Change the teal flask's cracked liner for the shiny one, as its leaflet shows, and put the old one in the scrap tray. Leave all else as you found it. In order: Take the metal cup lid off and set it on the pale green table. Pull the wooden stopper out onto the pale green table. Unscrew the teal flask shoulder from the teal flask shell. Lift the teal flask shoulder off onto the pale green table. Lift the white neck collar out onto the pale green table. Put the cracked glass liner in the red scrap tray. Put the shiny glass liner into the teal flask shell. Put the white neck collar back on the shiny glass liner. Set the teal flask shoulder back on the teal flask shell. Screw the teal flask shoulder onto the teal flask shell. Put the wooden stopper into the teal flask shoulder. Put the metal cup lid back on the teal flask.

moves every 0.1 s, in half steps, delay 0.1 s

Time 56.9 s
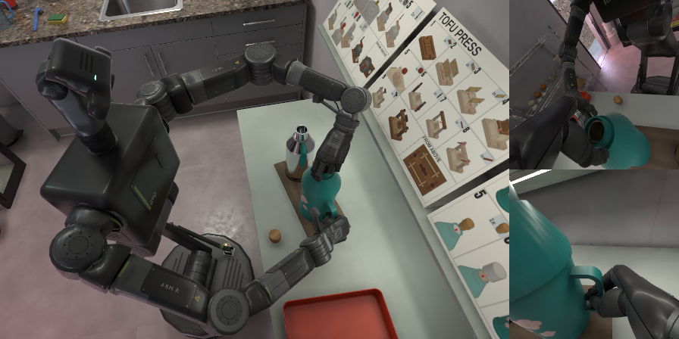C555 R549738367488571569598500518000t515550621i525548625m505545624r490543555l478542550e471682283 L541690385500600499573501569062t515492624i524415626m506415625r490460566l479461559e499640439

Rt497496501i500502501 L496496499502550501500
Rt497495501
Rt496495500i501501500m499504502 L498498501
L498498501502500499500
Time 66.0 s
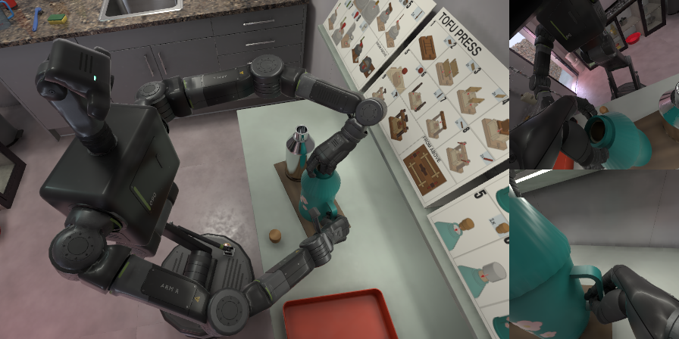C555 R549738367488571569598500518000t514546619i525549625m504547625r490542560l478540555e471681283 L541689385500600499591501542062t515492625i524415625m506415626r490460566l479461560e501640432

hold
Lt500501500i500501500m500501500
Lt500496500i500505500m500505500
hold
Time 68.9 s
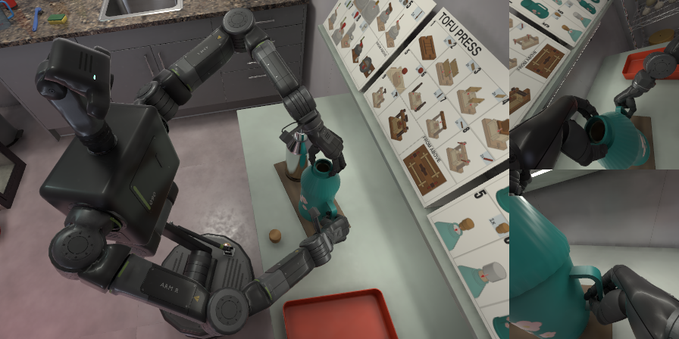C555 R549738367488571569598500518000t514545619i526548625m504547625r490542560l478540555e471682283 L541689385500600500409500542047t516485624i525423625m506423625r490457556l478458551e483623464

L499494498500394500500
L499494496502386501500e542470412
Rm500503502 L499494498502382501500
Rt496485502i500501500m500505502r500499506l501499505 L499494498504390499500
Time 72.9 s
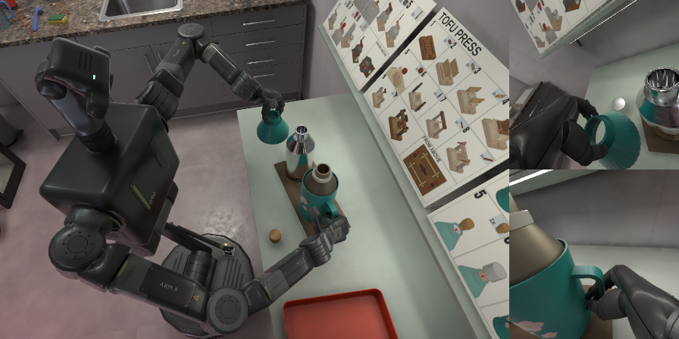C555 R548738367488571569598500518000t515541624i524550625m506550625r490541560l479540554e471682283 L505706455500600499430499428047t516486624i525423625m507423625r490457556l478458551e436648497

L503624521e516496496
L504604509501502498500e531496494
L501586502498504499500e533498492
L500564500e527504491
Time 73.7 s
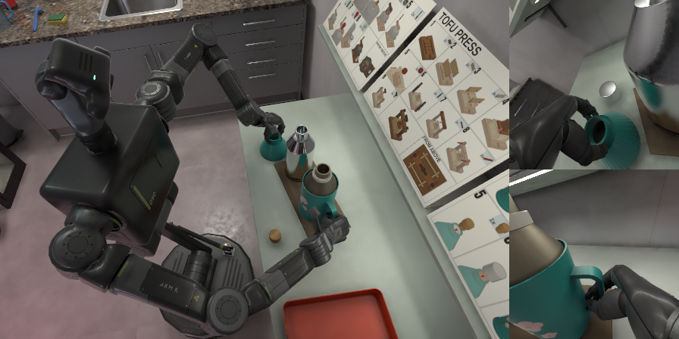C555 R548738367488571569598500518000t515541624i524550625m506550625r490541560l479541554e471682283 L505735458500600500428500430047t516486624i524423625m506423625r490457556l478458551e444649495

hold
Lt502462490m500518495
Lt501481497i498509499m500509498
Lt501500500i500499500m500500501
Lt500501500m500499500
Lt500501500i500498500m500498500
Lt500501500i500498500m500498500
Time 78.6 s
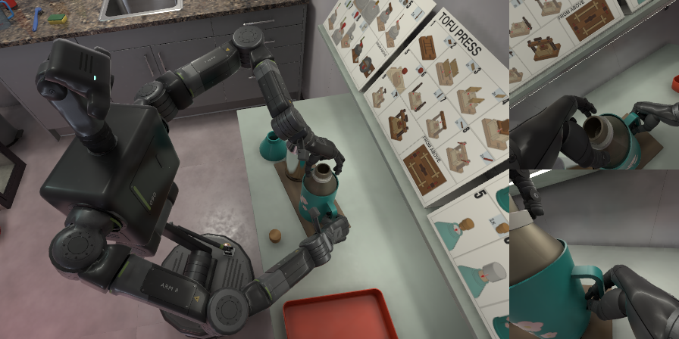C555 R549738367488571569598500518000t515541624i524550625m506550625r490541560l479541554e471682283 L541695385502599486401500487072t515497624i524409625m506410625r490460566l479461559e488635462

Lt500496500i500504500m500503500
Lt500495500i500505500m500505500
Lt500495500i500505500m500505500
Lt500495500i500505500m500505500
Lt500495500i500505500m500505500
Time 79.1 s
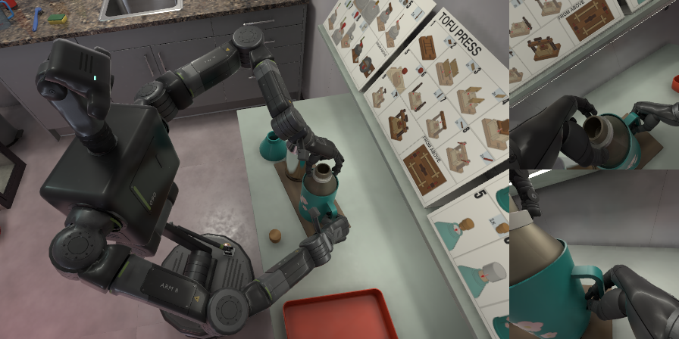C555 R549738367488571569598500518000t515541624i524550625m506550625r490541560l479541554e471682283 L541695385502599485401500487061t515491624i524415625m506415625r490460566l479461559e488635462

Lt500495500i500505500m500505500
Lt500496500i500505500m500505500
Lt500501500i500501500m500501500
Lt500494500i500502500m500502500
Lt501488499i500504500m500504499r500500497l500500497
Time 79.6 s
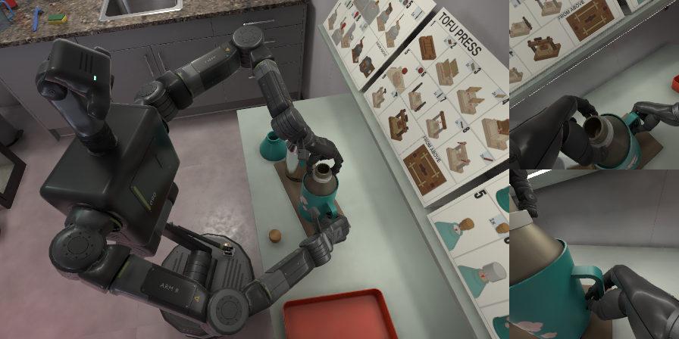C555 R549738367488571569598500518000t515541624i524550625m506550625r490541560l479541554e471682283 L541695385502599485401500487056t515490624i524419625m506419625r490460566l479461559e488635462

L496492499t501484499i499506500m500506499l501500497
L496468499i499507499r500500497
L497444497t501485498i499509499m500508498r500500497l501499498
L497432489500502500500l500500498e498466493
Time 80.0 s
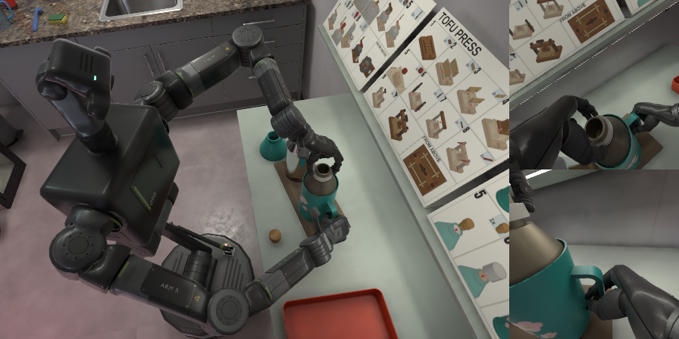C555 R549738367488571569598500518000t515541624i524550625m506550625r490541560l479541554e471682283 L541690385502599485401500487053t515487624i524419625m506419625r490460562l479460556e487633462

L492436475502504501500r500500497l500500498
L483444448502506501500r500500497l500500498
L468456425500506500500
L451476419500506500500r500499497l500499498
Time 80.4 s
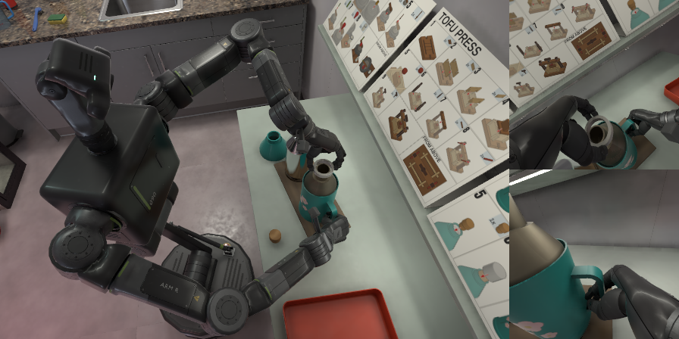C555 R549738367488571569598500518000t515541624i524550625m506550625r490541560l479541554e471682283 L538680376501599486400500490053t515488624i524420625m506420625r490460559l479460553e489627457

L437498427500506500500e522484450
L429530450500506500500
L422558473500506500500r499499499l500499499
L425584494500506500500
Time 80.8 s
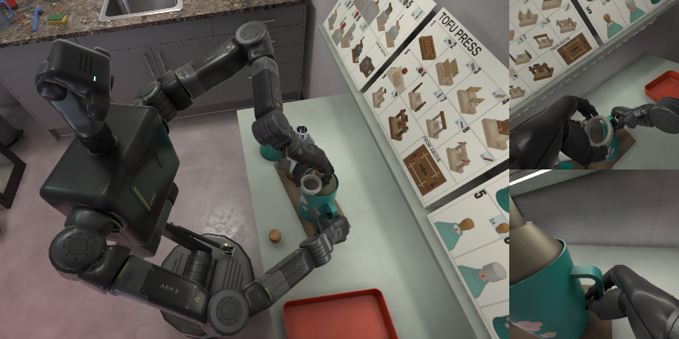C555 R548738367488571569598500518000t515541624i524550625m506550625r490541560l479541554e471682283 L525684366501599486400500494053t515488624i524420625m506420625r490459557l478459552e493627450

L433596509500506500500
L443608518500506500500r500498499e506556510
L451610522499506502500e502558509
L459614522499506502500e501564511
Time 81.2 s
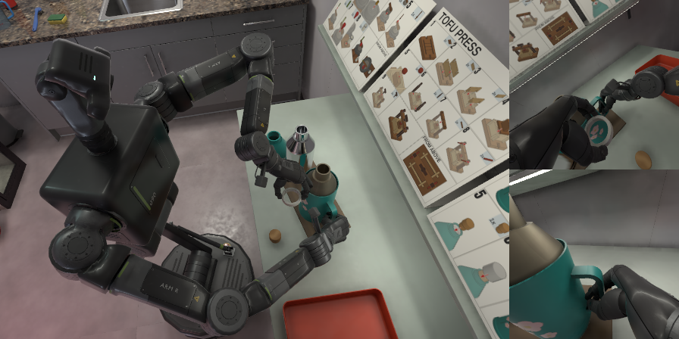C555 R549738367488571569598500518000t515541624i524550625m506550625r490541560l479541554e471682283 L514705368500599486400500498053t515488624i524420625m506420625r490457556l478458551e494637451

L466614520500506500500e499570510
L473616518500506500500e498570506
L477620517500506500500e496574499
L484620512500506500500e495574497
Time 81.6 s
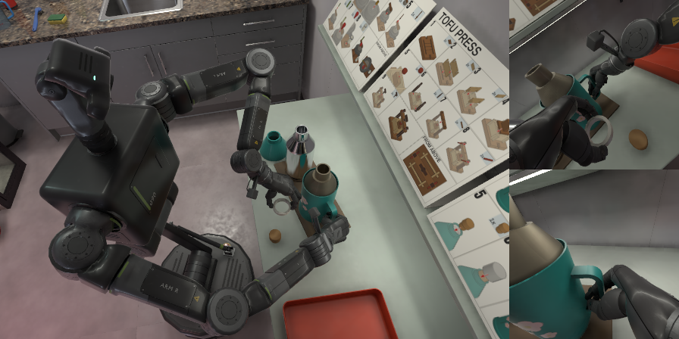C555 R549738367488571569598500518000t515541624i524550625m506550625r490541560l479541554e471682283 L508729372499599486400499502053t515488624i524420625m506420625r490457556l478458551e494651452

L488614507501506498500e494572490
L493596504501506498500e495558488
L496574501500506500500e494544490
L498552499e496532493
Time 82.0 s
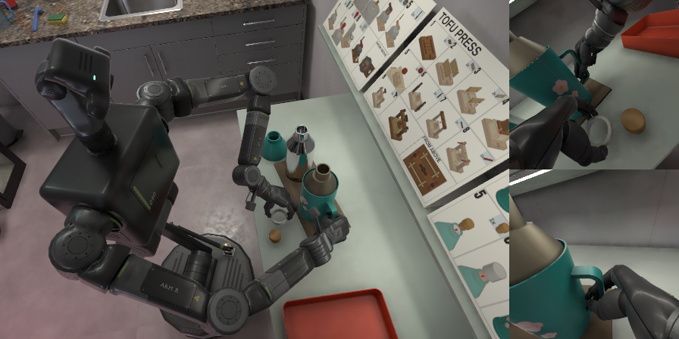C555 R549738367488571569598500518000t515541624i524550625m506550625r490541560l479541554e471682284 L507748373499599486400500507053t515488624i524420625m506420625r490457556l478458551e493663450

L498536499e498522493
L498518499e499512496
Le501502498
hold
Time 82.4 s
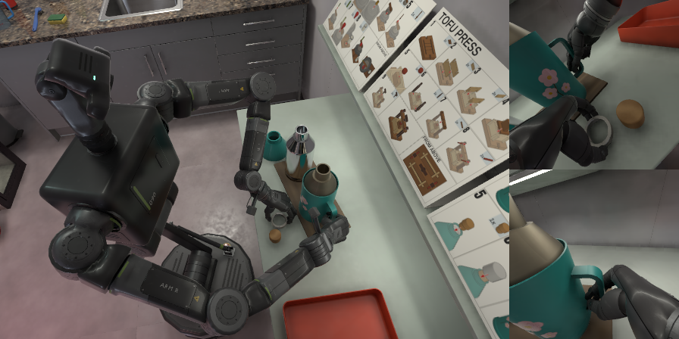C555 R548738367488571569598500518000t515541624i524550625m506550625r490541560l479541554e471682284 L507753374499599486400500507053t515488624i524420625m506420625r490457556l478458551e493666449

L496500499500500500500
hold
Li499507499
Rt500499500i500503500m500502500r499500501l500500501 Lt500493500i500504500m500503500
Rt500486501i502516502m500515501r500500502l501499502 Lt500501500i500499500m500500501
Rt500472501i501526502m501526502r500501503l501498503 Lm500499500
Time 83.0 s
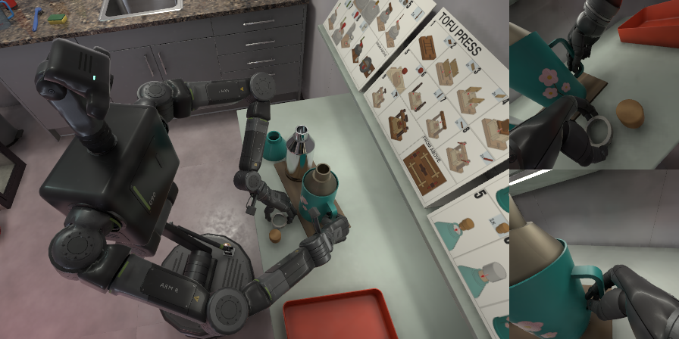C555 R548738367488571569598500518001t515538624i524554626m506554625r490541561l479540555e471682284 L507753373499599486400500507054t515489624i524419625m506420625r490457556l478458551e493666449

Rt500471500i500526500m500526500r500501503l500498503 Lt500501500i500498500m500498500
Ri498517498m500520499r500500502l500500502 Lt500501500i500498500m500497500
Ri499511498l500500502 Lt500503500i500496500m500496500
Rr500499501 Lt500505500i500495500m500492501r500501502l500501503
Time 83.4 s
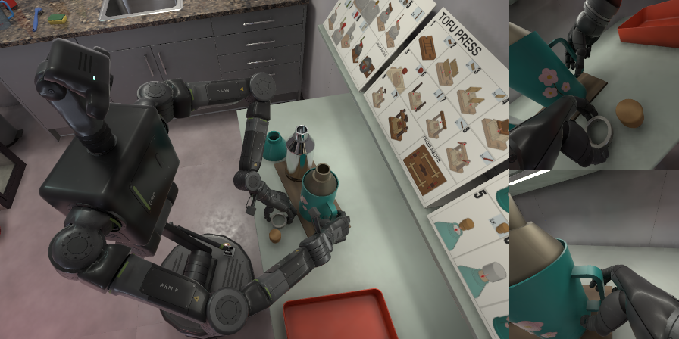C555 R548738367488571569598500518057t515510624i524581625m506583625r490542564l479539559e471682284 L507753373499599486400500507058t515491624i524417625m506419624r490457556l478458551e493666449

Rl500500501 Lt500503500m500491501r500502506
Rr500499501 Lm500491501r500502504l501503504
Rr500499501 Lm500492501r500502506l501501504
R501486488 L499484502m500493502r500501505l501501504
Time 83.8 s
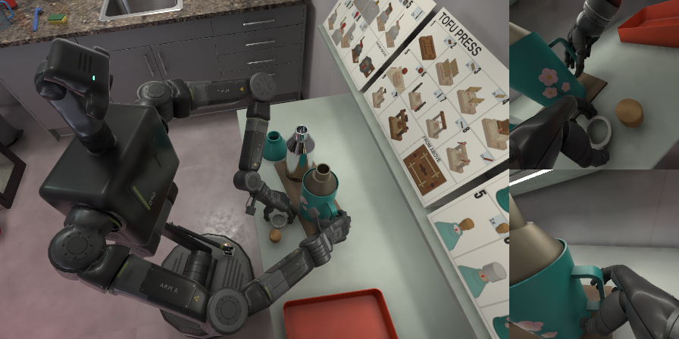C555 R548738367488571569598500518060t515509624i524584625m506584625r490540566l479539560e471682284 L507753373499599486400500507066t515494624i524413625m506413624r490459561l479461556e493666449

R504468470 L498458506498500499500
R506450454500502500500 L493426519494500500500m500500501r500500502l500500502e487456548
R504440445500504500500 L484406537485500500500t500499500m500504499e469440579
R498424454498506499500 L478394552479500501500m500505499r500500501l500500501e445432603
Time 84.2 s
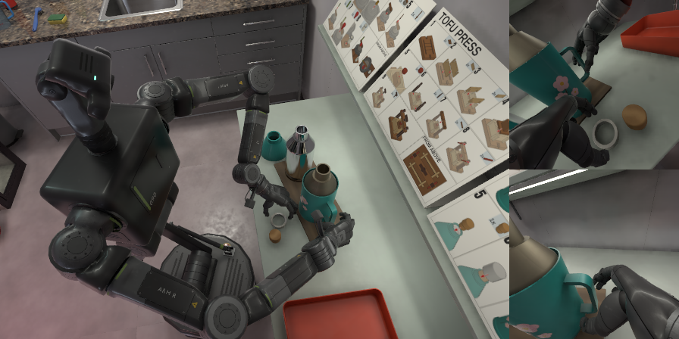C555 R550730359488571569599500516060t515509624i524584625m506584625r490540566l479539560e470677276 L506741377499598481400500507068t515494624i524413625m506410626r490460565l479461559e490659458

R489406470494508498500e508400446 L476392558477500502500
R480390490490508499500e515374459 L480392561476500504500
R473382501486510498500e510374470 L485394562476500504500
R470376511486510498500e505392483 L489392565479500503500
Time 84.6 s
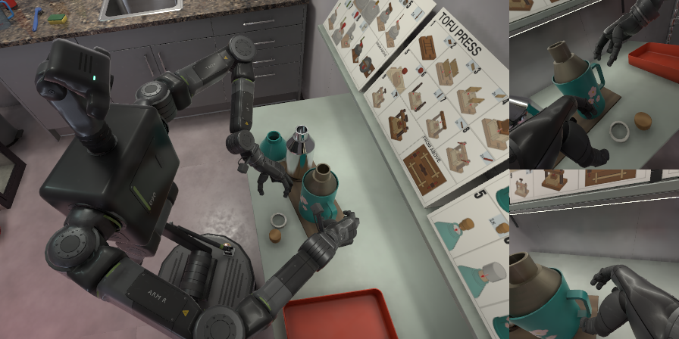C555 R547710356493575565599500511060t515509624i524584625m506584625r490540566l479539560e472655267 L502720389497594466400500507066t515494624i524413625m506413625r490460566l479461560e471647480

R469376515486510498500 L493394564481500501500
R468380520487508501500 L499396566484500500500
R468380527487508501500 L507398568487500501500
R472390536489508501500 L514400570494494500500
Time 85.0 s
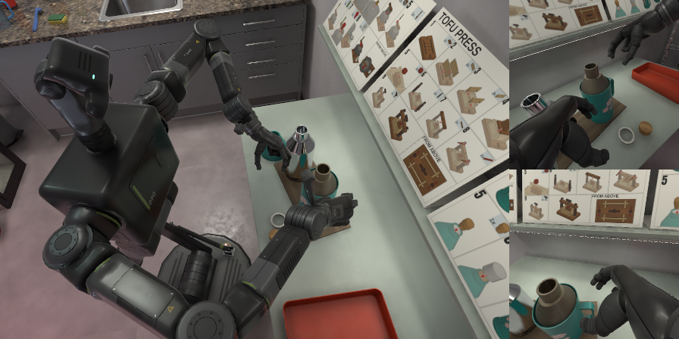C555 R542687360498581558600500504060t515509624i524584625m506584625r490540566l479539560e472638266 L502700402497589455400500506066t515494624i524413625m506413625r490460566l479461560e443645495

R476408543492508500500 L522406572498482499500
R481440549494508500500e511448544 L531420570504470501500
R490470553494508500500 L542434567510464503500
R500512556494508500500 L552454560514460504500
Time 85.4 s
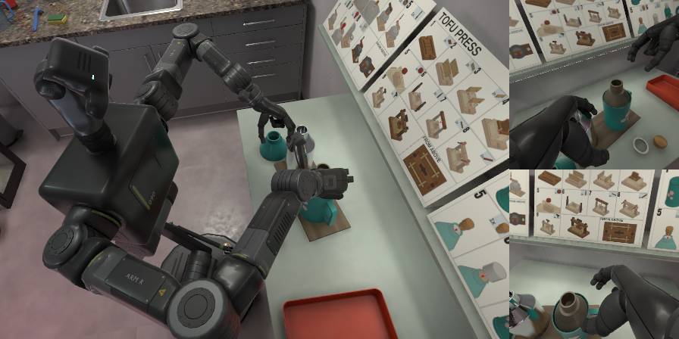C555 R538674369501584554600500498060t515509624i524584625m506584625r490540566l479539560e474627274 L508683416505590457401500489066t515494624i524413625m506413625r490460566l479461560e433648497

R508546556494510500500 L559470551515460504500
R511570551496510501500 L563490544515460504500
R509574544498510499500 L561502537514460504500
R505564535500508500500 L552514528510460503500
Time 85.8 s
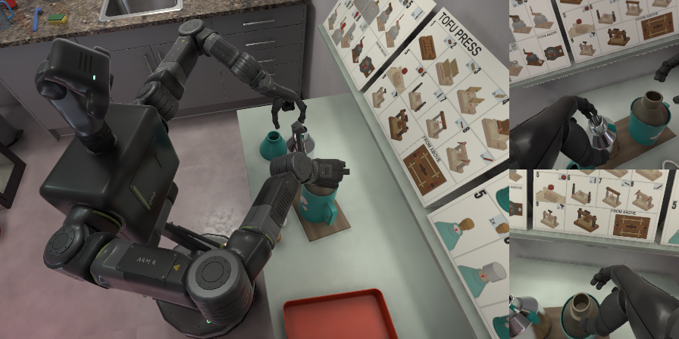C555 R540686380504586551600500492060t515509624i524584625m506584625r490540566l479539560e479632286 L521681427512594468407500463066t515494624i524413625m506413625r490460566l479461560e443644495

R501552529 L540520521508460502500
R497532518 L524518513506470502500
R496514507
hold
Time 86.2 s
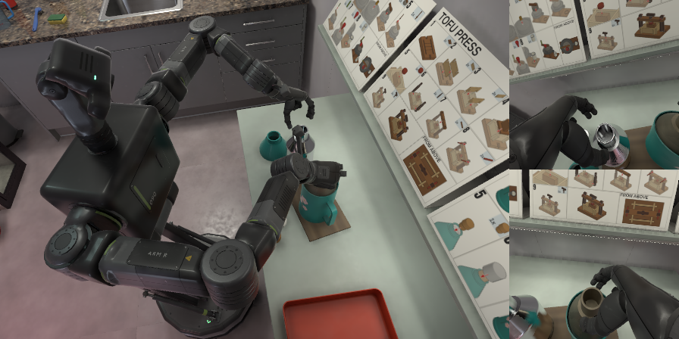C555 R541693384505586551599500490060t515509624i524584625m506584625r490540566l479539560e481637291 L527684430517595474416500445066t515494624i524413625m506413625r490460566l479461560e450641492

L496496499501498498500
hold
L498498499500500500500
hold
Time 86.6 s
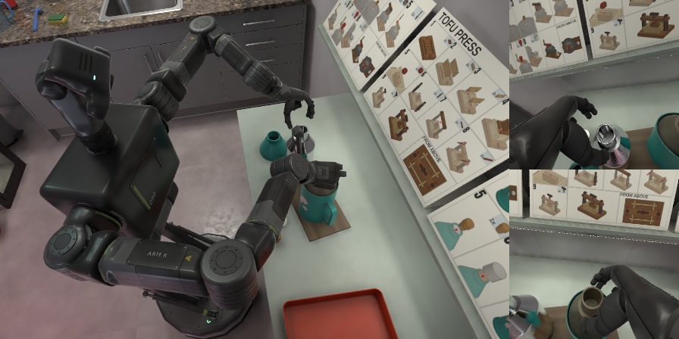C555 R541693384505586551599500490060t515509624i524584625m506584625r490540566l479539560e481637291 L527684430518595474417500445066t515494624i524413625m506413625r490460566l479461560e450641492

hold
hold
Rt500504500i500496500m500497500
Rt500506500i500495500m500495500
Ri500495500m500495500
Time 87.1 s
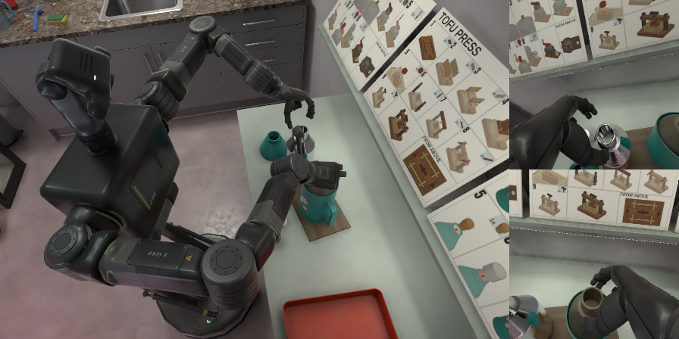C555 R541693384505586551599500490057t515511624i524582625m506583625r490540566l479539560e481637291 L527684430517595474417500445066t515494624i524413625m506413625r490460566l479461560e450641492

Rt500504500i500495500m500495500
Rt500504500i500495500m500495500
Rt500504500i500495500m500495500
Rt500504500i500495500m500495500
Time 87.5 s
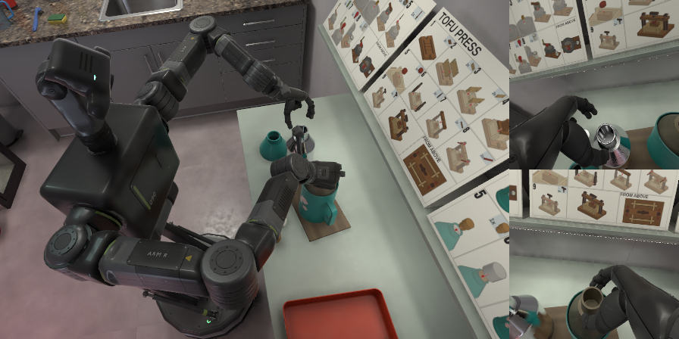C555 R541693384505586551599500490044t515516624i524576625m506576625r490540566l479539560e481637291 L527684430517595474417500445066t515494624i524413625m506413625r490460566l479461560e450641492

Rt500504500i500496500m500495500
Rt500499500i500496500m500500499
Rt501509499i499497500m500496499
Rt502524495i498491498m499489497r500500498l500500498
Rt503537488i498484495m499483494r500500497l501500497
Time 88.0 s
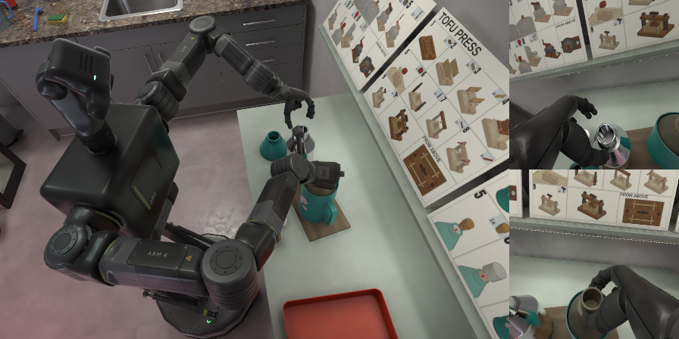C555 R541693384505586551599500490039t515518624i524572626m506573625r490540566l479539560e481637291 L527684430517595474417500445066t515494624i524413625m506413625r490460566l479461560e450641492

R498490499t503537487i498482495m499482493
R498468499t504537487i498481495m500480493r500500497l501501497
R498438499t503533490i498483496m500482494r500500497
R497408497t504535488i498482495m500480493r500500497l500500498
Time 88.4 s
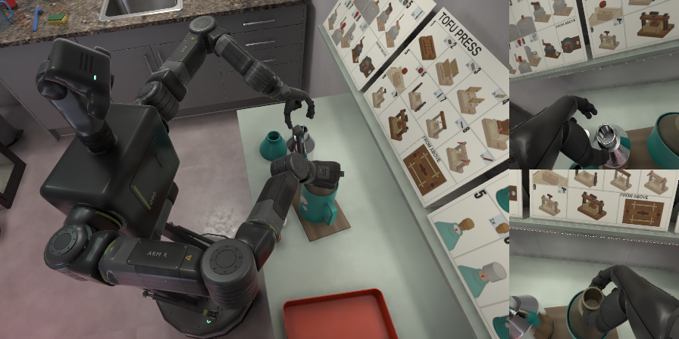C555 R541690384505586551599500490037t514521624i524571625m506573625r490540562l479539556e480634291 L527684430517595474417500445066t515494624i524413625m506413625r490460566l479461560e450641492

R497388497t504537487i498481495r500500497l500500498
R497378497l500500498
R497380497500502500500r500501497l500501498
R496382499500508500500
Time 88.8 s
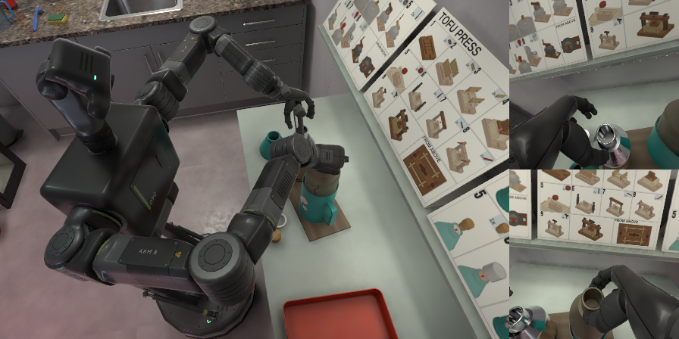C555 R541670384505586551599500490036t514520624i524571625m506573625r491540559l479540553e478623290 L527684430517595474417500445066t515494624i524413625m506413625r490460566l479461560e450641492

R496386499500514500500
R493398494500516500500t505537486r499501499l500501499
R493414481501516498500
R491440456501516498500
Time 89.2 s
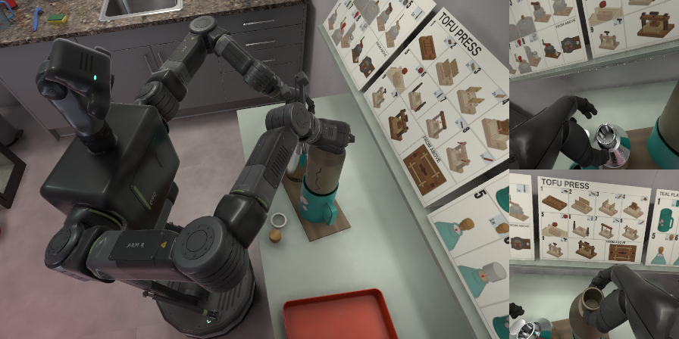C555 R541649383510586550598500481036t514521624i524571625m506573625r490541557l479541552e475613293 L527684430517595474417500445066t515494624i524413625m506413625r490460566l479461560e450641492

R490458427500516500500i498481494r500502499l500501499e476470456
R488474399500516500500e471476432
R485484384500516500500
R483496377500518500500
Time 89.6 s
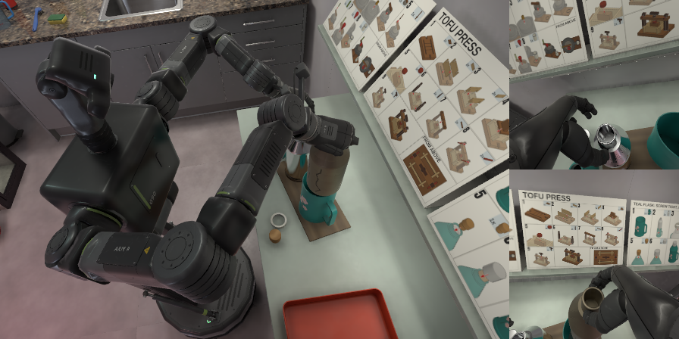C555 R539642369516586549595500470036t514521624i524571625m506573625r490543556l478542551e469608280 L527684430517595474417500445066t515494624i524413625m506413625r490460566l479461560e450641492

R484506380500518500500
R484518382500518500500
R485526384500518500500
R485536386499518502500t506537487
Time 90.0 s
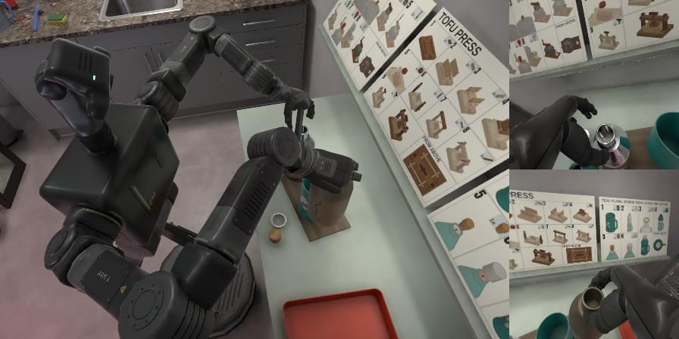C555 R537644345522586547591500458036t514521624i524571625m506573625r490543556l478542551e461611263 L527684430517595474417500445066t515494624i524413625m506413625r490460566l479461560e450641492

R485542386499518502500
R484548390500516500500e454526434
R485552393498518499500
R484554396498518499500
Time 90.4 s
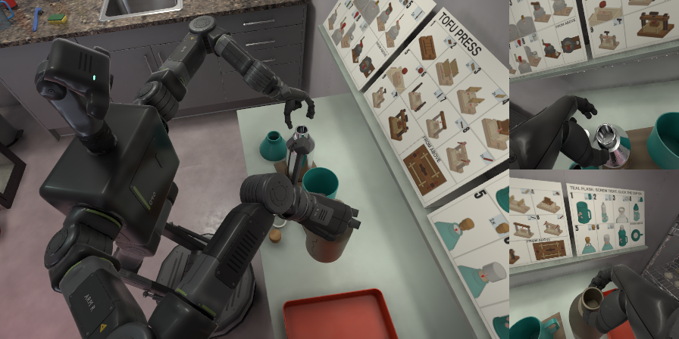C555 R535654323527586544585500448036t514520624i524571625m506573625r490543556l478542551e452616249 L527684430517595474417500445066t515494624i524413625m506413625r490460566l479461560e450641493

R486558399500518500500
R485562401500518500500
R486562399500518500500
R486560399500518500500
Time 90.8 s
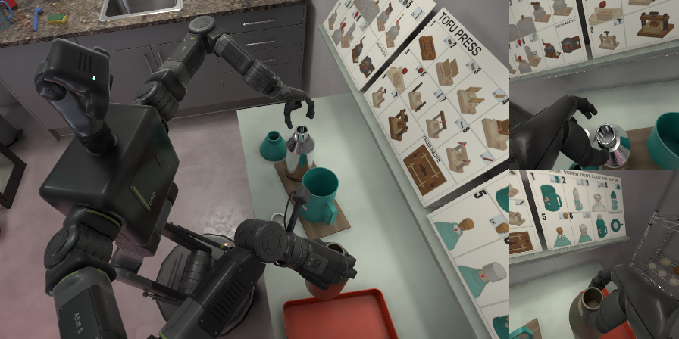C555 R533666303532586540578500438036t514520624i524571625m506573625r490543556l478542551e443625239 L527684430517595474417500445066t515494624i524413625m506413625r490460566l479461560e450641493

R487552401500516500500e452530464
R488538414500514500500
R490518435500510500500
R493504465
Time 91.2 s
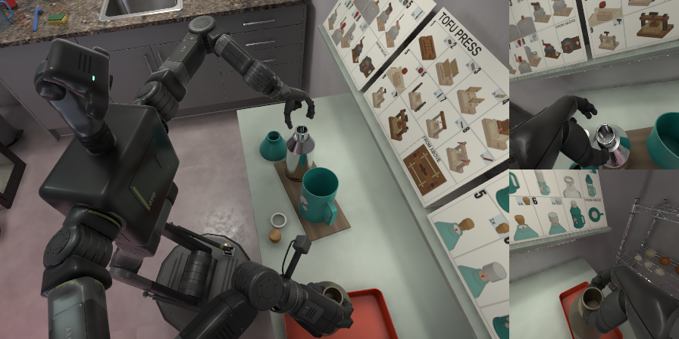C555 R531676285536586537571500430036t514520624i524571625m506573625r490543556l478542551e435630233 L527684430517595474417500445066t515494624i524413625m506413625r490460566l479461560e450641493

hold
hold
hold
hold
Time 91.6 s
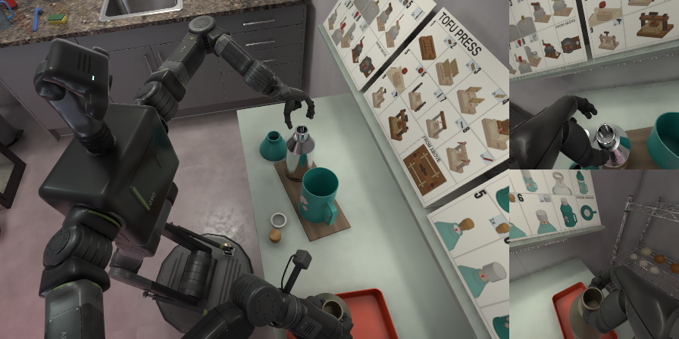C555 R530677282536586536570500429036t514520624i524571625m506573625r490543556l478542551e434631233 L527684430517595474417500445066t515494624i524413625m506413625r490460566l479461560e450641492

hold
R498496501
hold
Rt506537487i497481494
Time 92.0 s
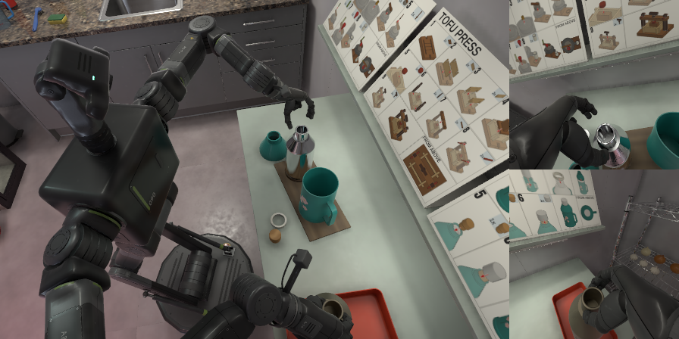C555 R531677282536586536570500429036t514520624i524571625m506573625r490543556l478542551e434631233 L527684430517595474417500445066t515494624i524413625m506413625r490460566l479461560e450641493

R498496499
hold
hold
R501512498
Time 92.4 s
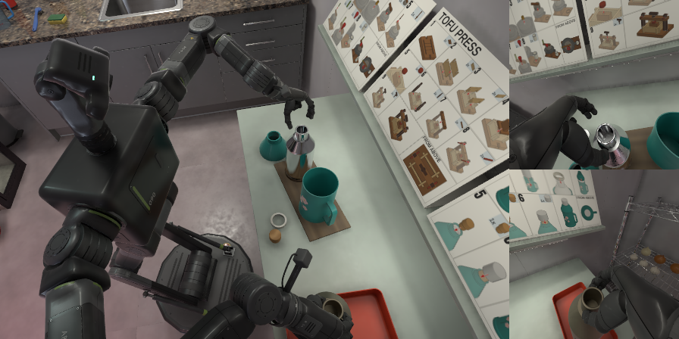C555 R531677282536586536570500429036t516520624i524571625m506572625r490543556l478542551e434631233 L527684430517595474417500445066t515494624i524413625m506413625r490460566l479461560e450641493

R503534497
R503558497
R501568496
R499564498
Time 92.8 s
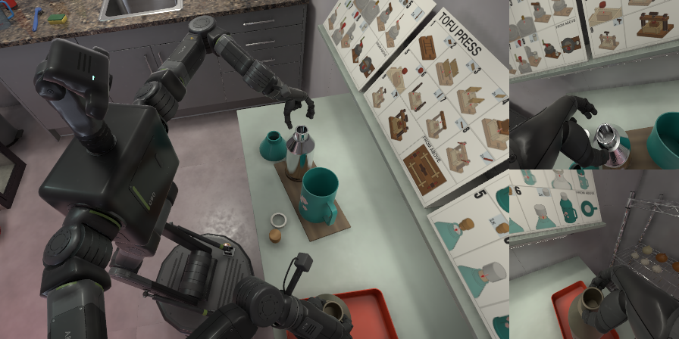C555 R531685282536586536570500429036t516520624i524571625m506572625r490543556l478542551e435635233 L527684430517595474417500445066t515494624i524413625m506413625r490460566l479461560e450641493

R498548499
R496532499
R496522499e505502503
R496514499e504500501 Le499494498
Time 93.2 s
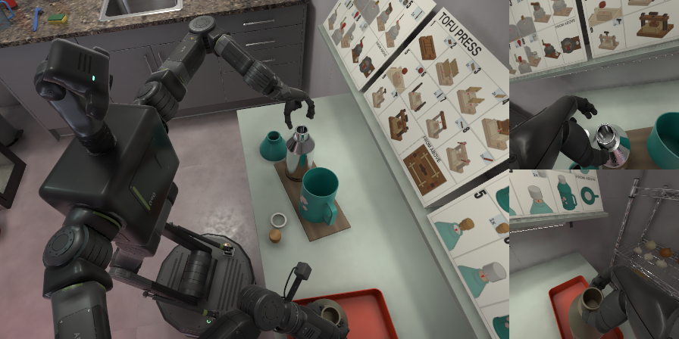C555 R532695282536586536570500429036t516520624i524571625m506572625r490543556l478542551e437638233 L527684430517595474417500445066t515494624i524413625m506413625r490460566l479461560e450641493

hold
hold
hold
hold
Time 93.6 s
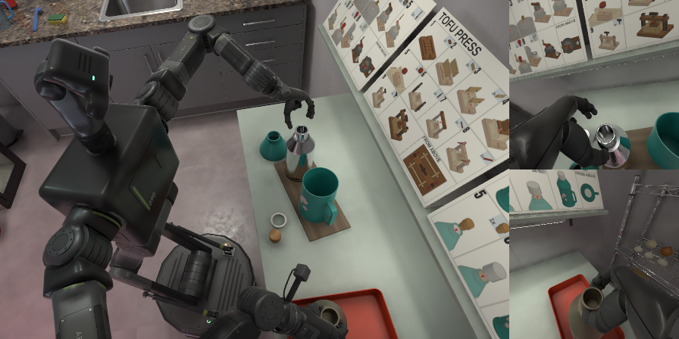C555 R532696282537586536570500429037t516520624i524571625m506572625r490543556l478542551e437638233 L527684430517595474417500445066t515494624i524413625m506413625r490460566l479461560e450640492

R498500499t502527492i498486496m500486495
Rt500508499i500496499m500496499
Rt500499500i500501500m500501500
Rt500499500i500501500m500501500
Rt500499500i500502500m500502500
Rt500499500i500502500m500502500
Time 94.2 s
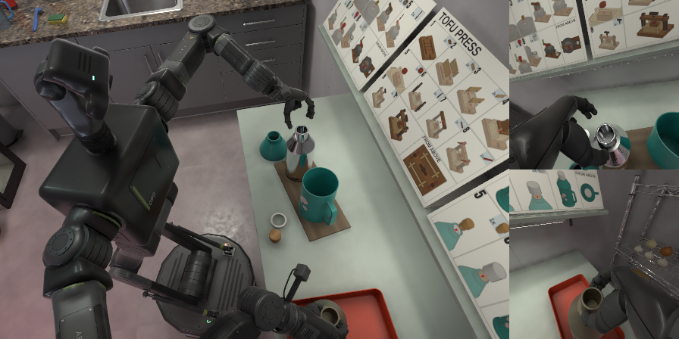C555 R532696282536586536570500429042t516517624i524573625m506574626r490543556l478542551e437638233 L527684430517595474417500445066t515494624i524413625m506413625r490460566l479461560e450640492

Rt500495500i500506500m500506500r500499502l500499501
Rt499492500i500508500m500507500r500498504l500498504
Rt499494500i500506500m500505500r500497505l501498506
Rt500499500r500499506l500499504
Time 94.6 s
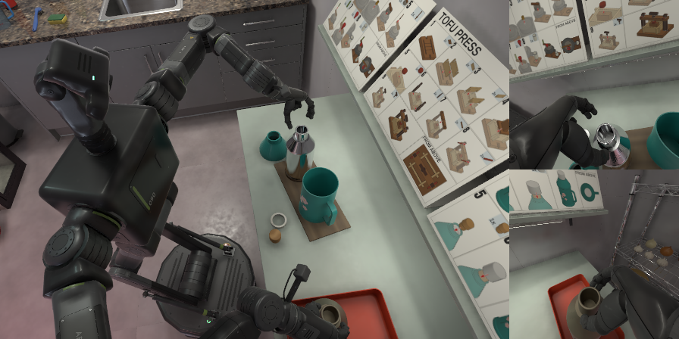C555 R531696282536586536570500429056t515510625i524581625m506581626r490541560l478540554e437638233 L527684430517595474417500445066t515494624i524413625m506413625r490460566l479461560e450640492

R497494497l500500502
R488474491t500502500r500500504l500500502
R482454483500496500500r500500502
R482440483500488500500r500500502
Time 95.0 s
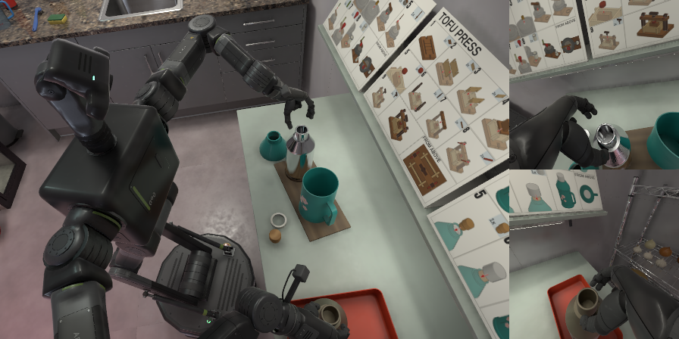C555 R530692280536586536571500429054t515512625i524581625m506581626r490540565l478540558e434637232 L527684430517595474417500445066t515494624i524413625m506413625r490460566l479461560e450640492

R491438494501478498500l501500501
R508452517501472498500
R527474540502470499500
R543502565502470501500l500499501
